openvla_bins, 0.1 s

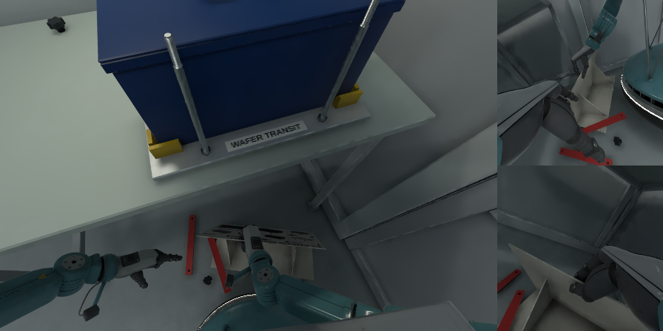R -20 243 721, -30 29 91, 6 -94 32, 0, tips 17 37 124, 21 49 125, 4 51 124. L -255 312 633, 27 63 73, -78 58 -21, 72, tips 15 12 123, 15 -106 123, 6 -43 75. Base. Head -8 62. Camera 1046, 0 -47 -88

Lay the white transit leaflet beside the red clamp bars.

128 128 127 128 128 128 0 128 128 128 128 128 128 128 128 128 128 128 128 128 128 128 191 128 128 128 128 128 128 128 128 128 128 128 128 128 128
